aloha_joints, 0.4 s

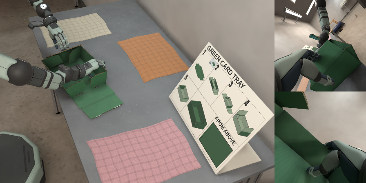R joints 66 27 60 72 -28 22 -82, 625 -64 35, 47 34 -82, 79 25 56, 58, tips 15 0 104, 18 88 105, 4 53 101, -11 60 101. L joints 102 25 12 95 -45 -9 -88, 481 79 98, 14 -40 -90, -27 86 -43, 75, tips 13 5 104, 17 -83 106, 3 -82 105, -10 -84 102. Torso joints 794. Base. Camera 413 -1219 982, 25 69 -68, 95 -32 2
[1.787, 0.445, 0.217, 1.663, -0.789, -0.152, -1.542, 0.93, 0.013, 0.005, 0.104, 0.017, -0.083, 0.106, 0.003, -0.082, 0.105, -0.010, -0.084, 0.102, 1.155, 0.468, 1.046, 1.248, -0.497, 0.391, -1.438, 0.71, 0.015, 0.000, 0.104, 0.018, 0.088, 0.105, 0.004, 0.053, 0.101, -0.011, 0.060, 0.101, 0.794, 0.000, 0.000, 0.000]

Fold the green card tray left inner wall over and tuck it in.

[1.777, 0.435, 0.224, 1.646, -0.782, -0.152, -1.532, 0.82, 0.013, -0.001, 0.104, 0.018, -0.079, 0.105, 0.004, -0.076, 0.105, -0.010, -0.078, 0.102, 1.123, 0.443, 1.042, 1.193, -0.525, 0.374, -1.439, 0.76, 0.015, -0.004, 0.103, 0.018, 0.088, 0.105, 0.004, 0.053, 0.101, -0.011, 0.059, 0.101, 0.793, 0.000, 0.000, 0.000]
